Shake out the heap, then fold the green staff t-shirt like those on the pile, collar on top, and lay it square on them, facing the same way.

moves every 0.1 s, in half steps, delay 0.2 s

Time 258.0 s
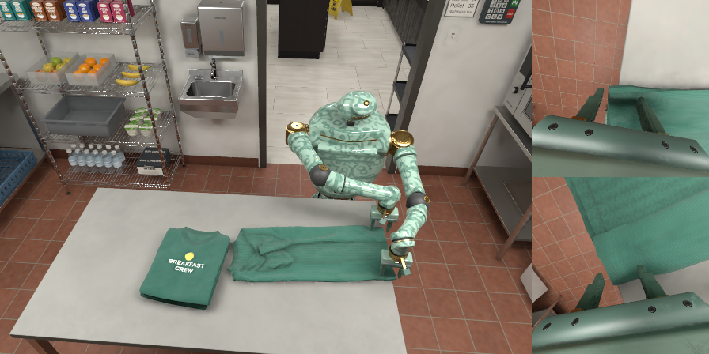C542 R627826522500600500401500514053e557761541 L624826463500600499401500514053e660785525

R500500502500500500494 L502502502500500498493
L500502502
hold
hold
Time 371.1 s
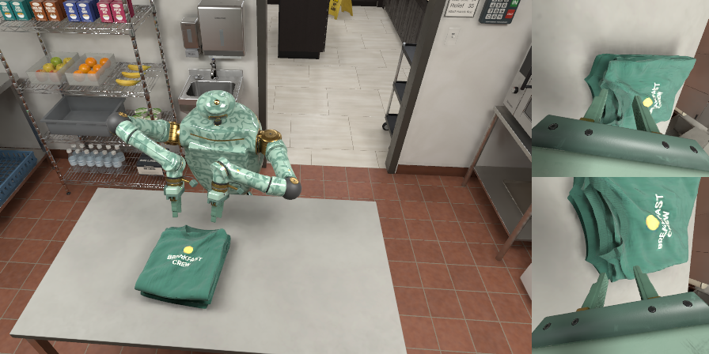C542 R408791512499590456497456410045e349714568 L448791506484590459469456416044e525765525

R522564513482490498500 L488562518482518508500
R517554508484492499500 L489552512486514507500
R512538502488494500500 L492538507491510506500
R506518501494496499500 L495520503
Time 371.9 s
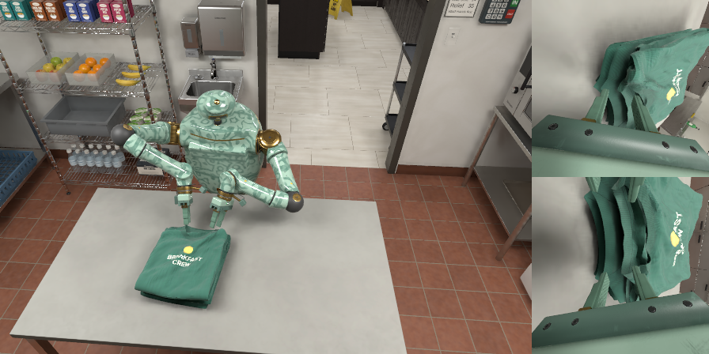C542 R414809516506579439507438422041e354722559 L444809512468579448460439432041e529791532

L500498500
hold
hold
R498500489500500500497 L498506491500500500497
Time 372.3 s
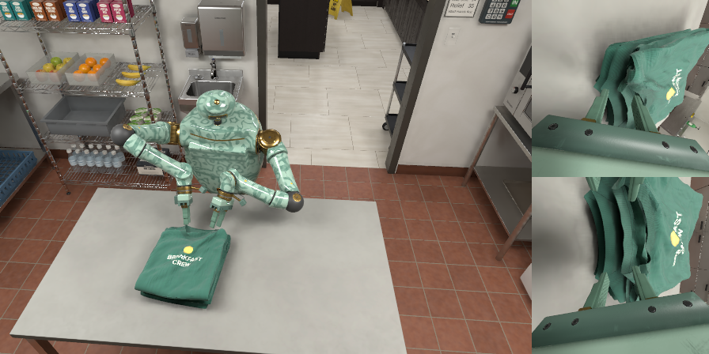C542 R414809516506579439507438421041e353722559 L444809512468579447460438432041e529791532

R497500477500500500495e504500499 L496512481500500500494
R498500471 L495512476
R497500473500500500496 L494506478500500500496
R497500477 L494502478
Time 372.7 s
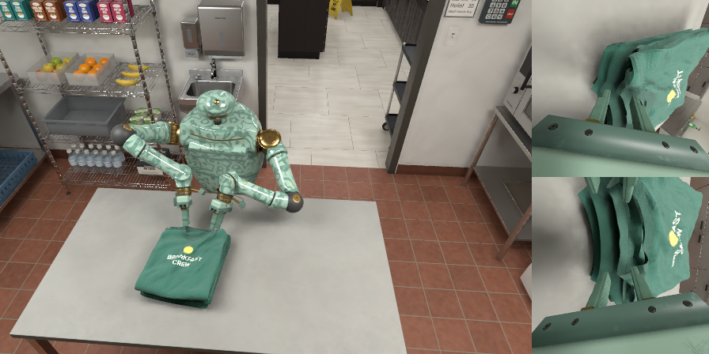C542 R413810513506579439507439421036e354722559 L444811509469579447460439432036e529792533

R496500479498500500490 L496500481500500500490
R498502489 L500502492
R499504504500500500490 L504504501500500500490
R500504510 L505506507
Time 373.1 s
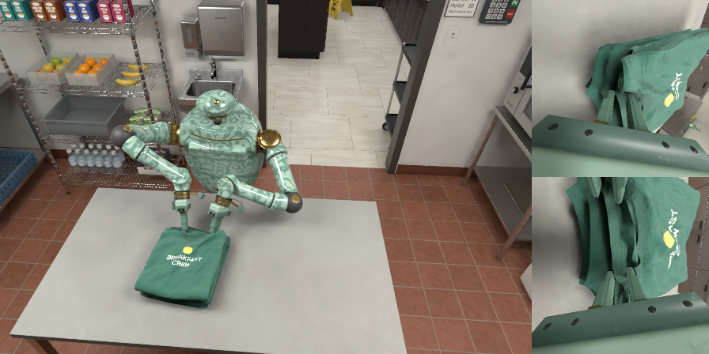C542 R413810508506579438507438422022e354723558 L443812505469579448460439432022e528793533

R500502510500500500494 L504506509498500500494
R498504510500500500494 L504504509498500500494
R498502508500500500495 L505502507
R499502506
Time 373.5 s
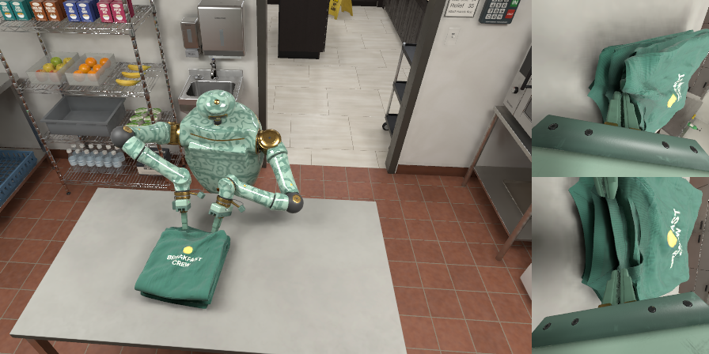C542 R413811510506579439507438422003e353724558 L444813506469579447459439432002e529794533

hold
hold
hold
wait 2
R500496508 L501496506
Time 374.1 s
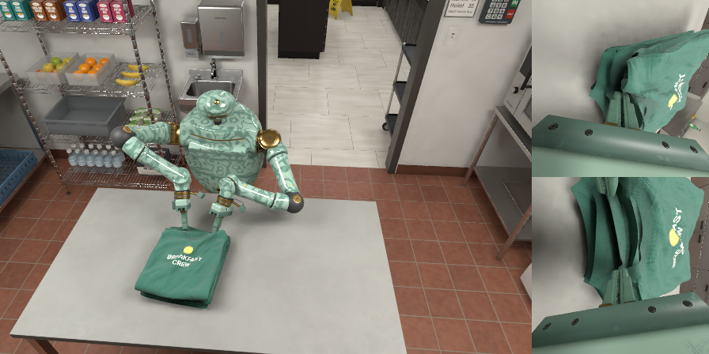C542 R413811511506579439507438422002e353724558 L444813507469579447459439432002e530794534

R501496516 L501492513
R500496520 L505492517
R499498522 L506494520
R500500520 L506498520
R498502518 L504500519
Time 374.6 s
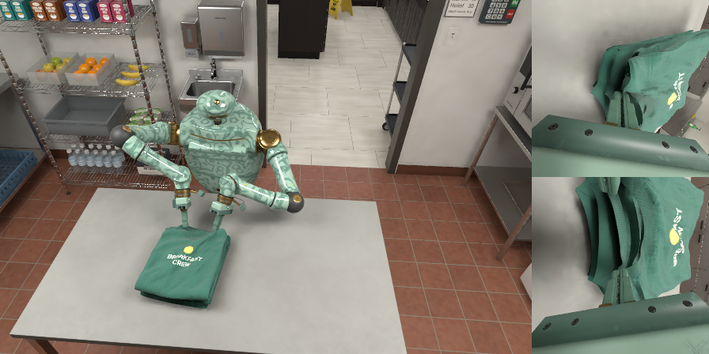C542 R412811514506579439507438422002e352723559 L445812509469579447459438432002e530793533

R500502512
L501500504
hold
hold
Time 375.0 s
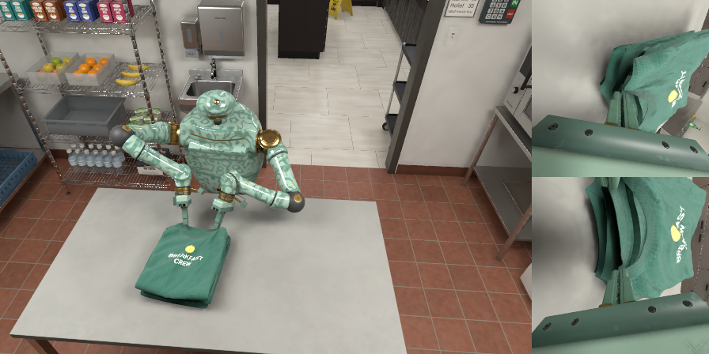C542 R412811517506579439507438422002e352723559 L446812512469579447459439432002e531793533

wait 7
R500498498500500502512 L498498500500500502512
R501498496500500502526 L496498497500500502526
R501496494500500500500 L497496495
R501492496500500500504 L496494497500500500503
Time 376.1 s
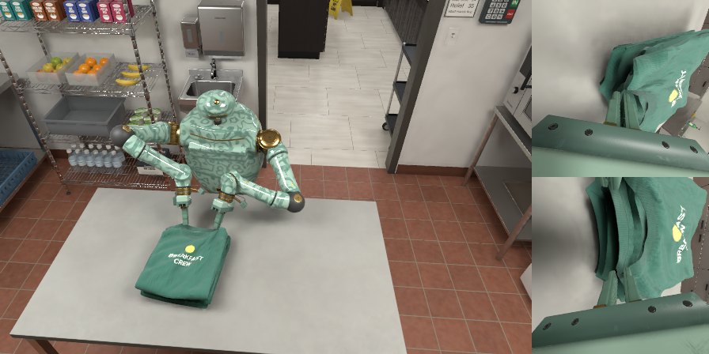C542 R412811516505579439507438422028e353723559 L445812512468579447460438432029e531793534

R498492508 L502492509
R499494522500500500504 L512494521500500500504
R498492528 L515490526
R498486528 L514486523500500498503
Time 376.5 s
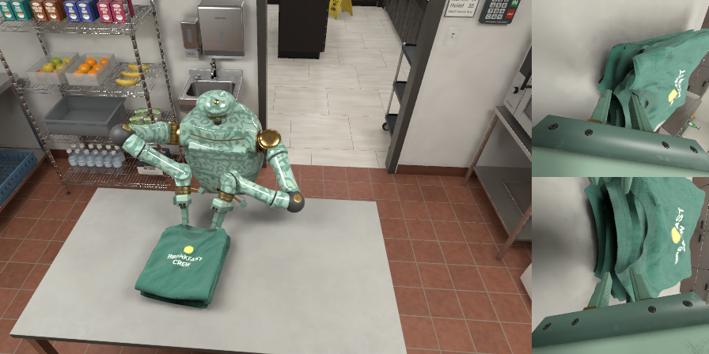C542 R412810517505579439507439421036e353722559 L446811512468579447460438432036e530792533

R494482519503496505500e498476518 L514482513501496496500
R487480512506492511507e499470522 L513478505503492495505
R481472510509486516500e495464532 L516470499506490493500
R477464512512482521506e486466538 L521462498506486489505
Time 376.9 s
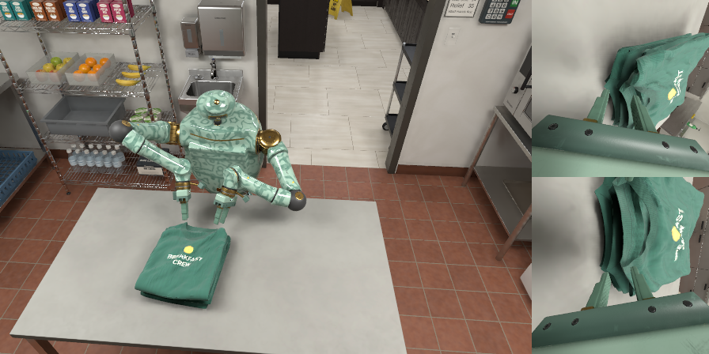C542 R411807522504580440512440421043e352718563 L449807516471580447460440431044e532787531

R475460513514480523500e480476537 L523460499507484487500
R473462511514480523505e477486532 L521460498507484487505
R470464508514480523500e478492526 L519460498506484489500
R470464508512480523505e479494524 L516460499506486489505
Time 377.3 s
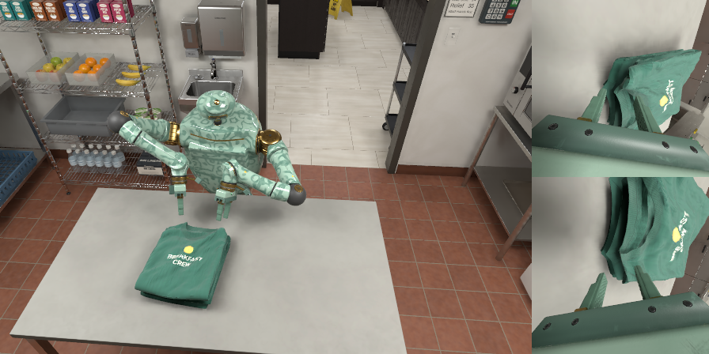C542 R405799524499585448531451419054e348712571 L453799516483584449463446424054e530772527

R472466506510476520500e473502523 L513460499508488491500
R473468503509472516504e465512523 L509462498507492497505
R471470502509470514500e458516524 L507462495506494499500
R471470502508470512505e458518524 L508462493506494501505
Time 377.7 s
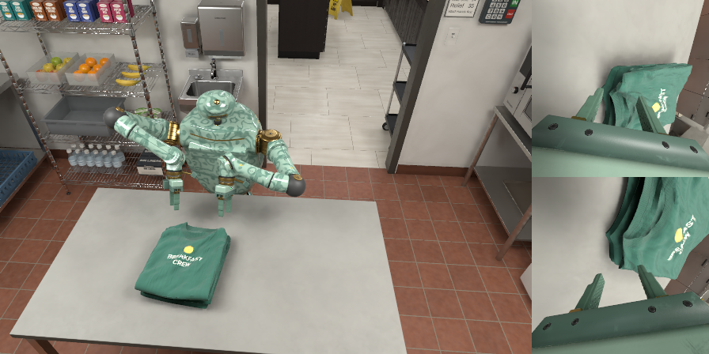C542 R400793525494589454549462422063e344712575 L456792515492587451467452419064e529762526

R471470502508470512500e461520522 L508462491506494501500
R471472502508468512505e467520522 L506462489508494502505
R471472502508468512500e470514524 L505464487508494502500
R469472500508470512505e475512521 L505464487506494501505
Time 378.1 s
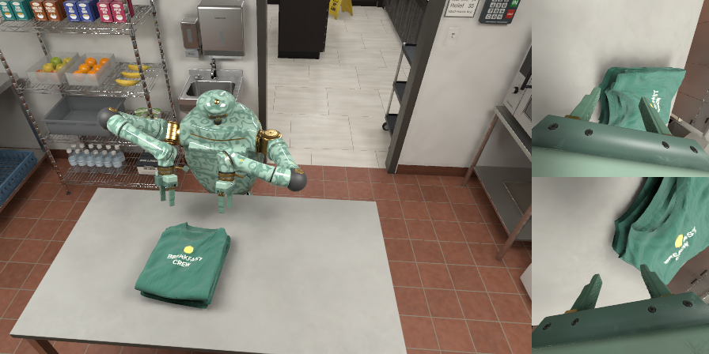C542 R393786525497591459571473435073e333717581 L458783513494590456471456415074e530753527

R469472502508470512500e476516517 L507462487504494501500
R469474502508470512505e476518516 L505464485506494501504
R467474499508470512500 L504466480506494501500
R468476497508468512505 L504466480506494501505
